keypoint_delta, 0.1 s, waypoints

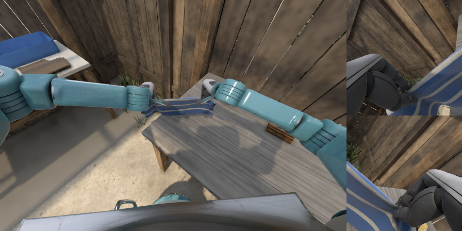R 148 426 436, -2 97 25, -8 -26 96, 0, tips 16 35 124, 21 47 124, 5 44 124. L -103 425 415, -2 97 26, 8 26 -96, 0, tips 14 -34 125, 22 -47 125, 3 -46 125. Base. Camera 1393, 0 80 60, 100 0 0

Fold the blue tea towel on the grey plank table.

R501500500499501500499501500t503533484i497479488m500491495 L499500500500501499500501499t506464483i496522488m502511494 B500500438
